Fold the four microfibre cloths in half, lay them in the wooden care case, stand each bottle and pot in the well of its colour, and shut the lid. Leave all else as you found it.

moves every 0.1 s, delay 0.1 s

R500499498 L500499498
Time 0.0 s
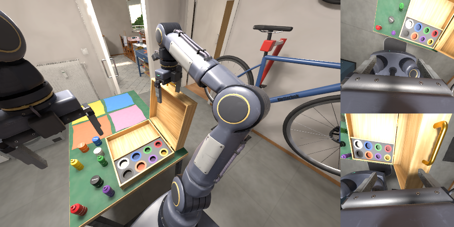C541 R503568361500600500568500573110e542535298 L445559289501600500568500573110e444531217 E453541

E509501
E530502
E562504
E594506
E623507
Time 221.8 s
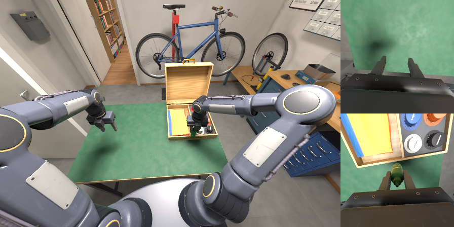C548 R542647351500600500600500498031e588549303 L420631338500600500600500507058e429535270 E488548

R512498540e504518522
R512498541e503520523
R512498541e500520522
R511499541e497520523
R511500543e495522525
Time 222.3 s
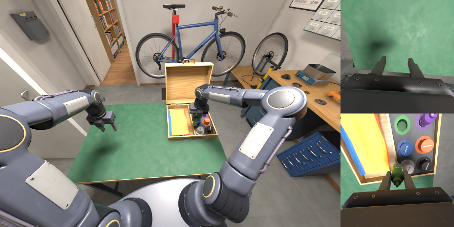C548 R548646374500600500600500498031e588559314 L420631338500600500600500507058e429535269 E488548

R511501543e493524526
R510503540e491524525
R509505536e490523523
R507511528e492522520
R505516518
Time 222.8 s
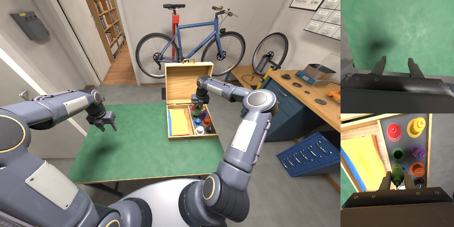C548 R553649395500600499600500498031e584572327 L420631338500600500600500507058e429535269 E488548

R503520510
R501519505
R500512502
R500503500
hold
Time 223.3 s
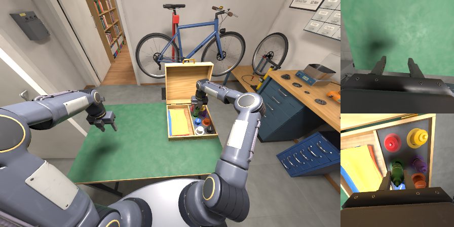C548 R555658400500600500600500498031e583577330 L420631338500600500600500507058e429535269 E488548

hold
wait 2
R500500499
R499501499
R499503499
R499504499
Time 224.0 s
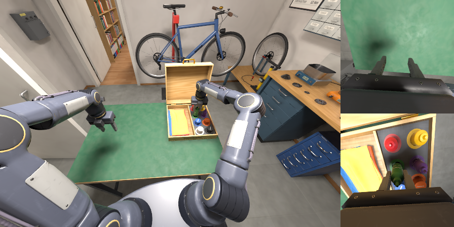C548 R554658400500600500600500498031e583577330 L420631338500600500600500507058e429535269 E488548

R500506499
R500508499
R500510499
R500510499
R500509499
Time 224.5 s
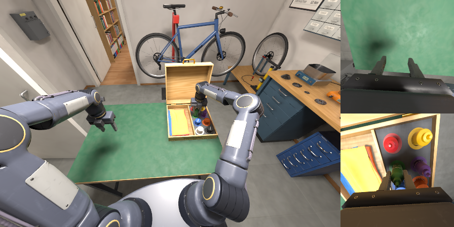C548 R555663400500600500600500498031e583580331 L420631338500600500600500507058e429535269 E488548

R500508498
R499506498
R499503499
R500501499
hold
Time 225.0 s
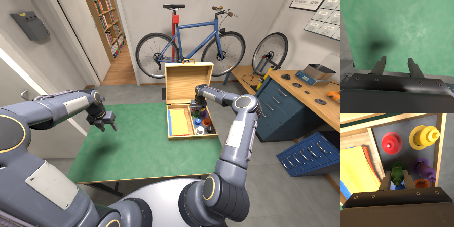C548 R554666400500600500600500498031e583581332 L420631338500600500600500507058e429535269 E488548

hold
R500500499500500500513
hold
hold
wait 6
R500490499
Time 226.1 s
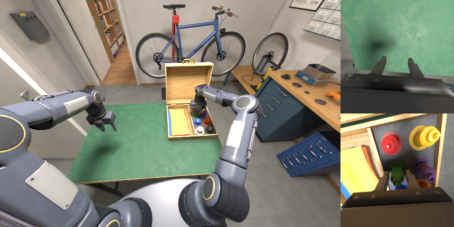C548 R554667400500600500600500498044e583581332 L420631338500600500600500507058e429535269 E488548

R500480499
R499471499e500491496
R499468499
R500465499502496500500
R499464500503492499500
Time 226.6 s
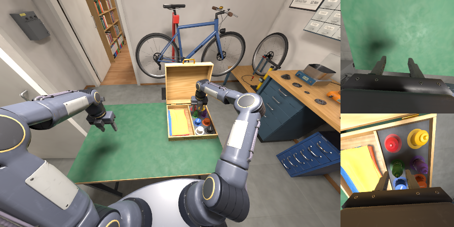C548 R554654400500600500600500498044e583575329 L420631338500600500600500507058e429535269 E488548

R497463500504487499500
R494464501506484499500
R493465500507483499500
R492468500506483499500
R492469501506483499500e501492493
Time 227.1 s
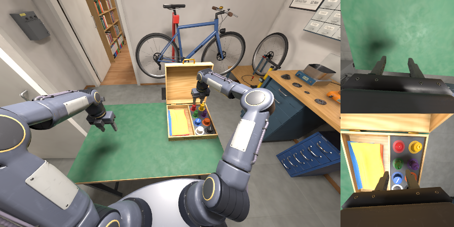C548 R552635401500599511597497525044e583565323 L420631338500600500600500507058e429535269 E488548

R492470502506484498500e502494493
R494470502508485497500e500490491
R494469503510485495500e499486489
R494469504511486494500
R494469505511486494500
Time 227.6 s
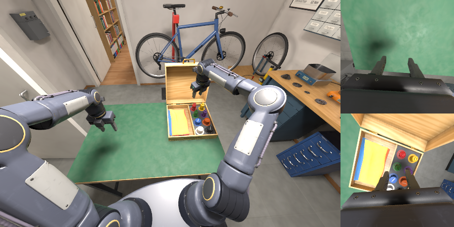C548 R548619403501597525585485551044e583559317 L420631338500600500600500507058e429535269 E488548

R494470506511486494500
R494471507511487494500
R494471509511487494500
R493472509511487494500
R494473510511486494500
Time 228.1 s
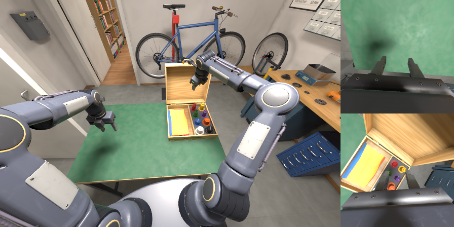C548 R545603408503589545567465565044e582553312 L420631338500600500600500507058e429535269 E488548

R494474510510486494500
R495475511511487494500
R494478512511487494500e503501499
R494479512511486494500
R495481513511487493500
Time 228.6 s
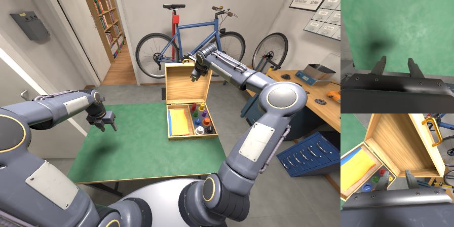C548 R542591414499578562544445571044e583552310 L420631338500600500600500507058e429535269 E488548

R496483516512489492500
R496484520513491490500
R496485525513492490500
R495485528513492490500
R496487529512492491500
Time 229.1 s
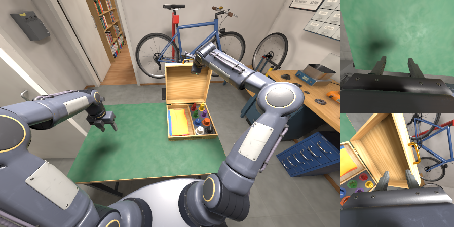C548 R540582426497563578520424562044e581554314 L420631338500600500600500507058e429535269 E488548

R496489528511493491500
R497491526510494492500
R497492522509494494500e495513514
R498494518507495495500e497512512
R499496513506497496500e497509510
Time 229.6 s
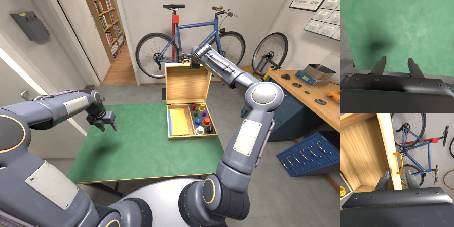C548 R538577440495549587501413549044e578560321 L420631338500600500600500507058e429535269 E488548

R499497506
hold
R500498499
hold
hold
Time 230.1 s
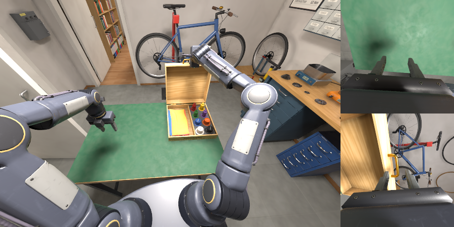C548 R537577443495545589497411545044e577561322 L420631338500600500600500507058e429535269 E488548

R500500499500500500494
R500500500
R500501502500500500494
R499502504
R499504509500500500494
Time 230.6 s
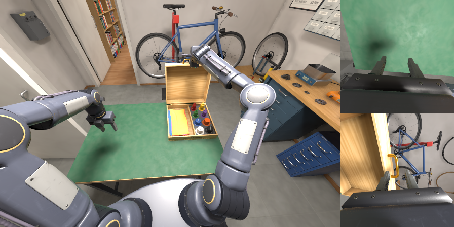C548 R537577445495546589497411546038e577562323 L420631338500600500600500507058e429535269 E488548

R499506513500500500494
R499508515
R498509516501499500494
R499508516501499500494
R499507515
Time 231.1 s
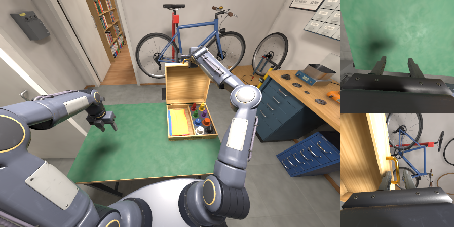C548 R537582453494545589497411545032e572568330 L420631338500600500600500507058e429535269 E488548

R499505511
R499503506
R499502502
R500501500
R500500500500500500494
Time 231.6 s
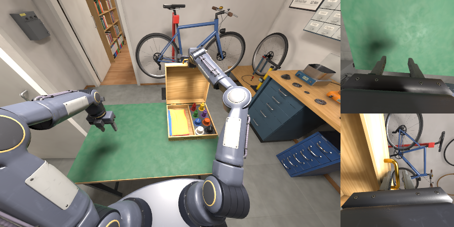C548 R536584457494545589497411545026e568572333 L420631338500600500600500507058e429535269 E488548

R501498498500500500494
hold
R500499498
hold
R500499499
hold
R500499498500500500494
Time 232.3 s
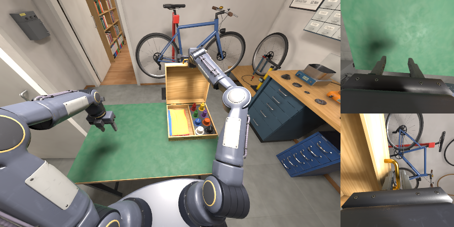C548 R536584457494546589497411546020e568572333 L420631338500600500600500507058e429535269 E488548

hold
R500499498500500500494
hold
hold
R500499499500500500495
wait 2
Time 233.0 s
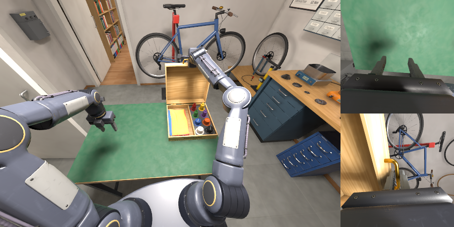C548 R537584457494546589497411546014e568572333 L420631338500600500600500507058e429535269 E488548

hold
hold
R500499498501500499497
hold
R500499498500500499497
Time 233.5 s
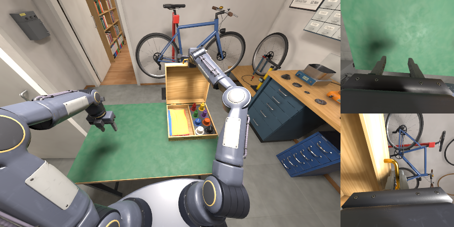C548 R536584457494545589497411545010e568572333 L420631338500600500600500507058e429535269 E488548

hold
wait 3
R500498498
R500498497
hold
hold
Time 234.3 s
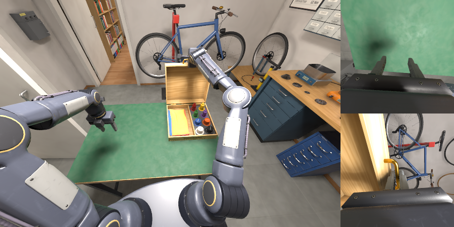C548 R536584457494545589498411545010e568571333 L420631338500600500600500507058e429535269 E488548

hold
R500497493499499499500
R500496488497499498500
R501495485495499498500
R501495483494500498500
R501495480494500498500
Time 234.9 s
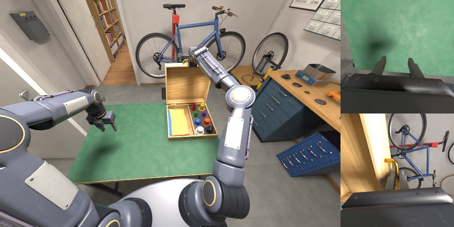C548 R537583452494552585497414552010e570568330 L420631338500600500600500507058e429535269 E488548

R501495477494500498500
R501495474493499498500
R502496472493499498500e509491490
R502497470493500498500e510491489
R502497467492500498500
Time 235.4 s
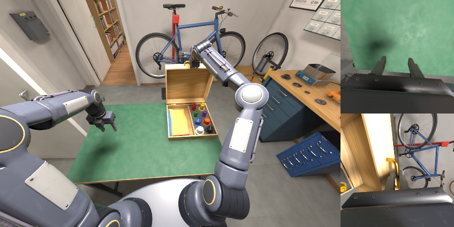C548 R538581438495562578496422562010e575562324 L420631338500600500600500507058e429535269 E488548

R502499465492499498500
R502500464492499498500
R503502462492500498500
R503504463493500498500
R503506464493499498500
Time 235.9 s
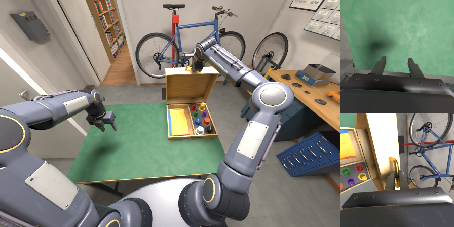C548 R539582420496573569495431572010e581554313 L420631338500600500600500507058e429535269 E488548

R503507464493499499500e512491482
R503509465494500499500
R503510466495500498500
R503511466495499498500
R503513467495499499500
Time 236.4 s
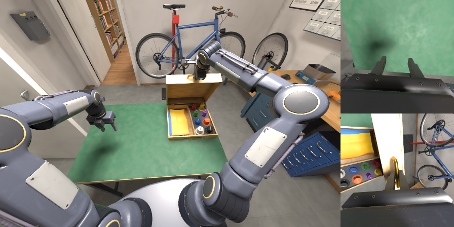C548 R540588401496579561494439579010e587548301 L420631338500600500600500507058e429535270 E488548

R503514467496500499500
R503515467496500499500
R503517468496500499500
R503518469497500499500e501492478
R504519471497500499500e499492478
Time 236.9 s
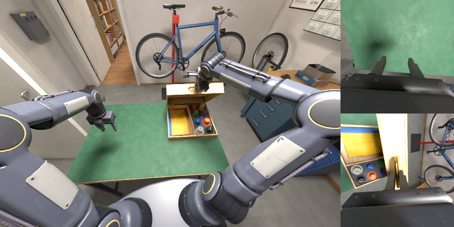C548 R541597384497583555494445583010e588542287 L420631338500600500600500507058e429535270 E488548

R504520471497500500500e496491478
R504521472498500500500e493490478
R504522474498500499500e490490479
R504522475e489491482
R504524476499500500500e489492483
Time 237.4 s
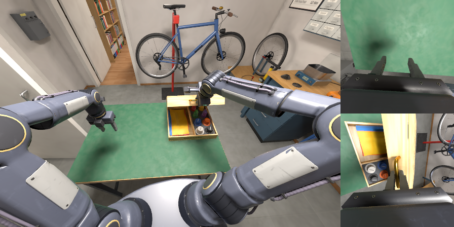C548 R543609370497586552493448585010e583536275 L420631338500600500600500507058e429535270 E488548

R504525477498500500500e490494487
R504526478
R504525480
R504525482499500500500
R504523484498500500500
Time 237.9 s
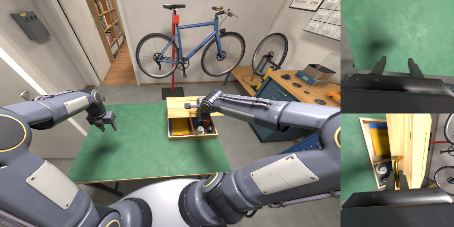C548 R544623358497587550493450586010e579533270 L420631339500600500600500507058e429535270 E488548

R503521486
R503520488499501499500
R503518490
R503515492499500500500
R503514493
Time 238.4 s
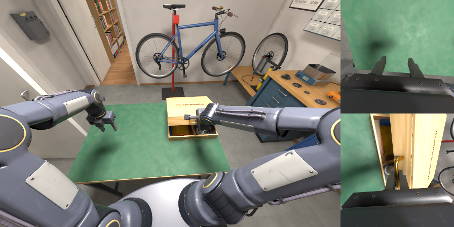C548 R544634352497588548493452587010e582535273 L420631338500600500600500507058e429535270 E488548

R503512494499501500500
R503509496
R503505497
hold
hold
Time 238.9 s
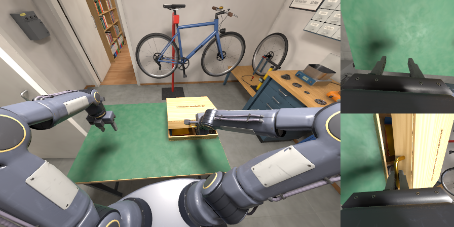C548 R544639350497588547493453588010e584537276 L420631338500600500600500507058e429535269 E488548

hold
R503503498
R503509496500500500497
R503514494
R504516494
R504518493500501500500
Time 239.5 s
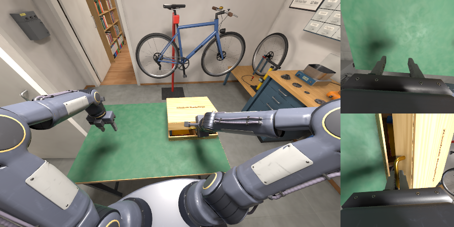C548 R544644348497588547493453588010e587539281 L420631338500600500600500507058e429535270 E488548

R504518494
R503518494501501500500
R503517495
R503516496e514519520
R503515496e514518519
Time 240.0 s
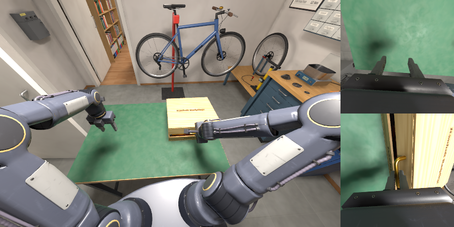C548 R544654346497587549493451587010e593546291 L420631338500600500600500507058e429535269 E488548

R503512497e509515515
R503510498e506513512
R503508498e503510509
R503506498e503508508
R503504499e503507506
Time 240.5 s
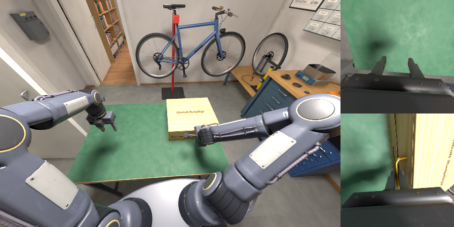C548 R544660345497587549493451587010e597552297 L420631338500600500600500507058e429535269 E488548

R503503499500501500500e502506504
Re500503502
R503500499
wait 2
R503502500500501500506
hold
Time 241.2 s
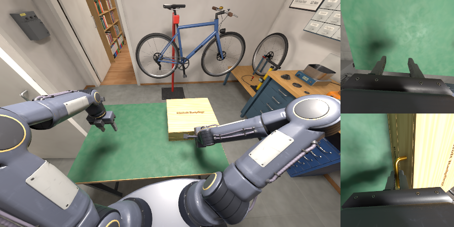C548 R545661345496587549493451587010e598554298 L420631338500600500600500507058e429535270 E488548

hold
hold
R501500500
hold
hold
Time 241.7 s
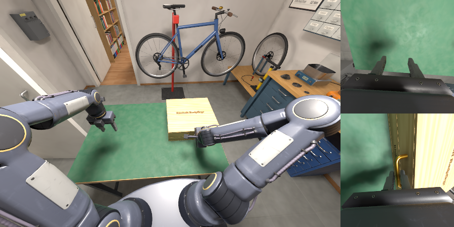C548 R545662345497587549494451587016e598554298 L419631338500600500600500507058e429535270 E488548

hold
hold
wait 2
R499500500
hold
hold
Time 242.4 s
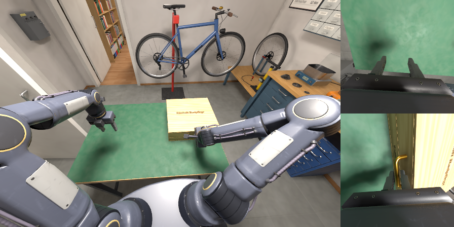C548 R545662345497587549494451587016e598554299 L419631338500600500600500507058e429535270 E488548

hold
R500495496
R501490492
R501485490
R500483490
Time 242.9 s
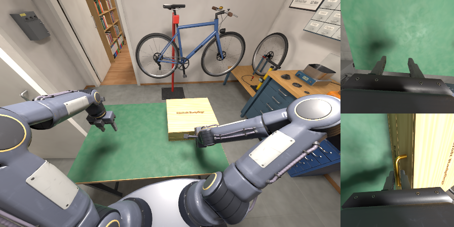C548 R545659343497587549494451587016e596549293 L419631338500600500600500507058e429535270 E488548

R500481491498500499500
R501480493496500499500
R502478494494501500500
R502478494494501500500
R501479496494500500500
